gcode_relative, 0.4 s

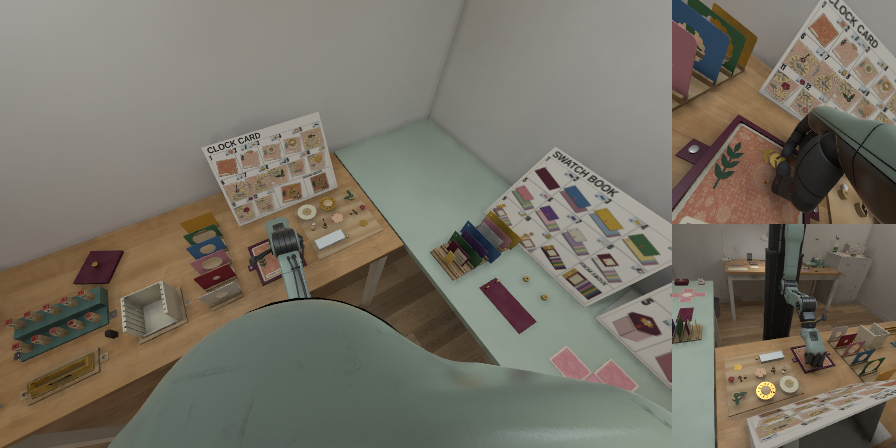R 606 36 6, 8 0 -100, 99 9 8, 1, tips 22 41 128, 25 68 130, 8 53 82, -14 50 73. Base. Camera 98 -21 832, 53 -17 -83, -30 -96 0

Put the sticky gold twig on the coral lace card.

G91 G1 X-0.5 Y0.3 Z2.4 A0.0 B0.0 C0.0 S0.0
M100 (index) 0.2 -1.6 0.3
